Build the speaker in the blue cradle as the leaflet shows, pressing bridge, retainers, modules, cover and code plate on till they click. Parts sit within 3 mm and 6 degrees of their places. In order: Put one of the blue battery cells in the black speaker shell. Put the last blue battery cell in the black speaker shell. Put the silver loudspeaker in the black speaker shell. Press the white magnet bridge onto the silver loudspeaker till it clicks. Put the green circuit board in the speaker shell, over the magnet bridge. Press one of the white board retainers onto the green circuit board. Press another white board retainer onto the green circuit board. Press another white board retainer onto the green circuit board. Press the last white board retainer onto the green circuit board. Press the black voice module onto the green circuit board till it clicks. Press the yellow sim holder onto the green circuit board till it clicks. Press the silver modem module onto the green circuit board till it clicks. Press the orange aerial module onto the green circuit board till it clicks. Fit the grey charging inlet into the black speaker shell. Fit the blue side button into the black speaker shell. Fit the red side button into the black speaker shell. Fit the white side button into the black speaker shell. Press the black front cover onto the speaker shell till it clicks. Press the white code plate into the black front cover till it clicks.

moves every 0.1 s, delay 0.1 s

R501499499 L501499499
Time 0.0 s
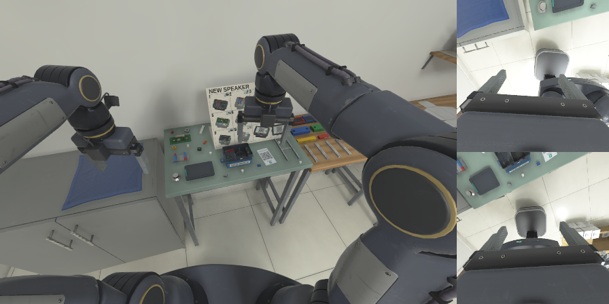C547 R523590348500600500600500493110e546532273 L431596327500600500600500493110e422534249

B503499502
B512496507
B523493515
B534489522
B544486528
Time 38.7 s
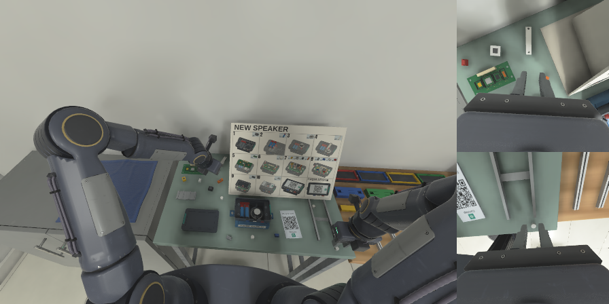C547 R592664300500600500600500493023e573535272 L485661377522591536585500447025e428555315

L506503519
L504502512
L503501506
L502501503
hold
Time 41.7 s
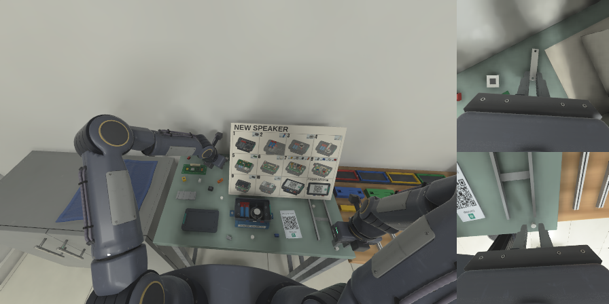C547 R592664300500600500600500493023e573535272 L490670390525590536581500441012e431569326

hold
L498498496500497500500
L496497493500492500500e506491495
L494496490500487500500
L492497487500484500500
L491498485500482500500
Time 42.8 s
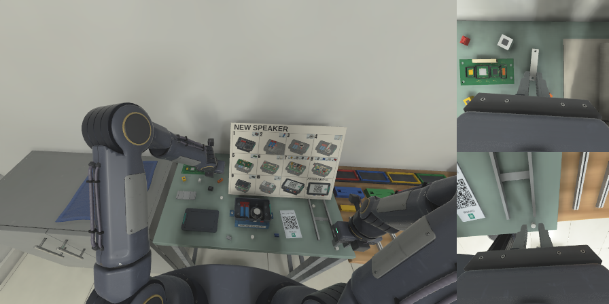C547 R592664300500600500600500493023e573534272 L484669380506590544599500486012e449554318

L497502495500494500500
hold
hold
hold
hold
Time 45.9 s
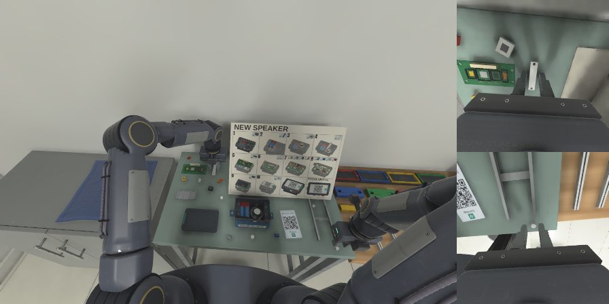C547 R592664299500600500600500493023e573534272 L484671384500600500600500492024e443572331

hold
hold
hold
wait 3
L499492499
L498484496e495493496
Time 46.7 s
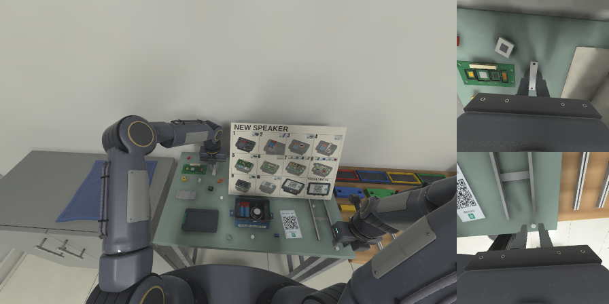C547 R592664299500600500600500493023e573534272 L484671384500600500600500491012e442572331

L497477483e490482488
L494474467e487471479
L495476450500499500500e486465471
L498482438e488465467
L507486433e494468468
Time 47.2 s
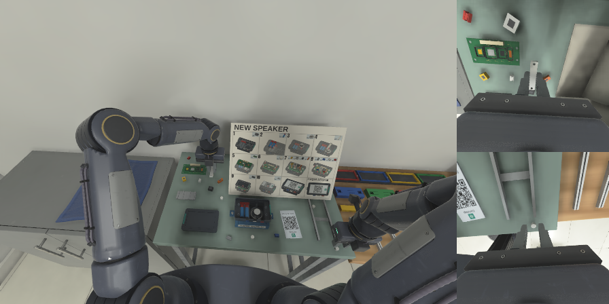C547 R592664299500600500600500493023e573534272 L482660371500600500600500492012e437560321

L517488435e502474473
L530489440e512480480
L541491449499499500500e522488489
L553493458e532495499
L557496470e538501506
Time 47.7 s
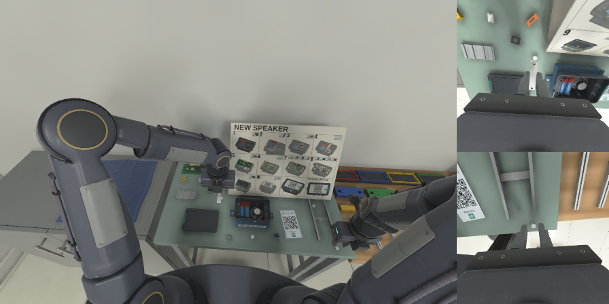C547 R592664300500600500600500493023e573534272 L494653339500600500600500493012e440546308

L555498480500500500500e539505509
L549500488e536508509
L538501493e529509507
L527502496
L517503498
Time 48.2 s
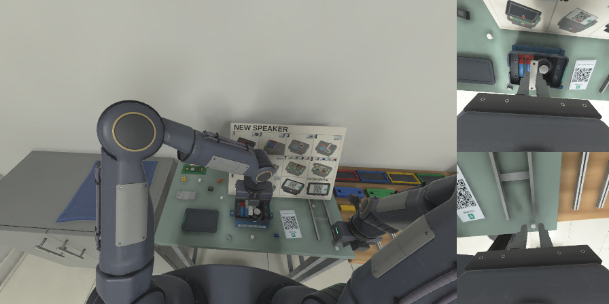C547 R592664300500600500600500493023e573534272 L521653329499600500600501493012e459549312

L509503499
L503503499
L500502499
hold
hold
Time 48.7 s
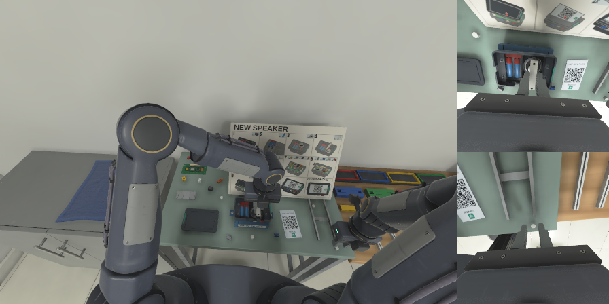C547 R592664300500600500600500493023e573534272 L526655328500600500600500493012e464551313

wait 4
L499504500
L499508500
L499512499
L499514499
L500512499
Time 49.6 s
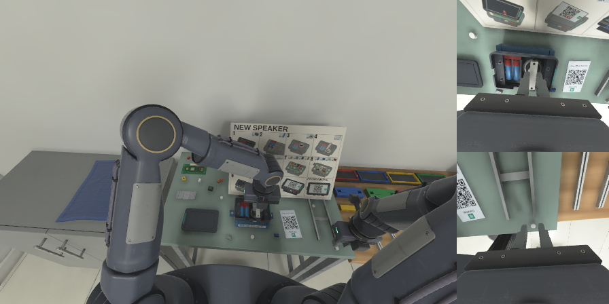C547 R592664300500600500600500493023e573534272 L526658328500600500600500493012e465552314

L499507499
L499503499
hold
hold
L499504499
L499508499
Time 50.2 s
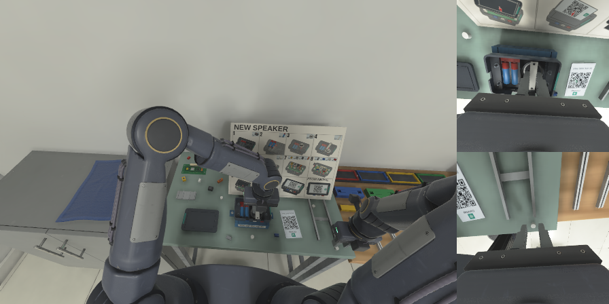C547 R592664300500600500600500493023e573534272 L526662328500600500600500493012e467554315

L499511499
L499514499
L499515499
L499514499
L499510499
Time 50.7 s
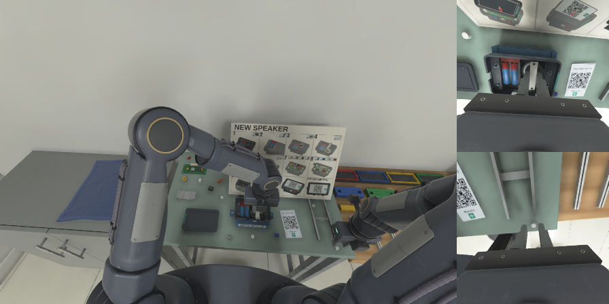C547 R592664300500600500600500493023e573535273 L527662329500600501600500493012e468554316

L499505499
L499501499
L499497499
hold
hold
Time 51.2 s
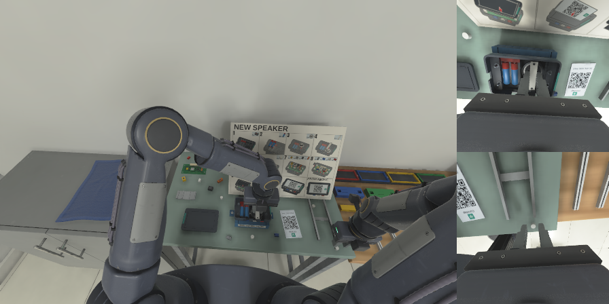C547 R592664300500600500600500493023e573534272 L526661328500600500600500493012e467553315

hold
L499498499
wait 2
L499501499500500500510
L499502499500500500505
hold
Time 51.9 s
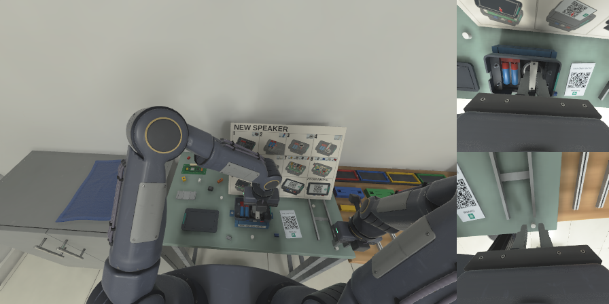C547 R592664300500600500600500493023e573534272 L526662328500600500600500493012e467553315

L499500499
hold
hold
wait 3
L499492499
L498486500
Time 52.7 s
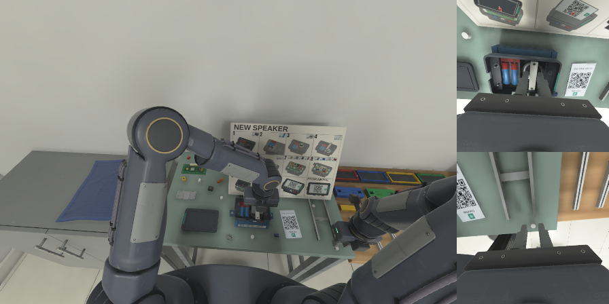C547 R592664300500600500600500493023e573534272 L526662328500600500600500493017e467554315

L489483504
L477484509500500500540e475493498
L462489518500500500540e465494500
L449495526500500500540
L445499531500500500540
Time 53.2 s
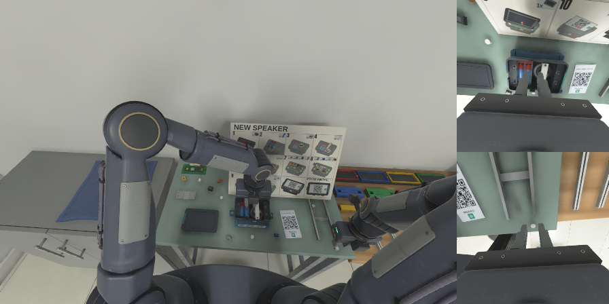C547 R592664300500600500600500493023e573535272 L517655333500600500600500493017e456550313

L445501535500500500540
L446503539500500500529
L449504541
L451505545
L455506546
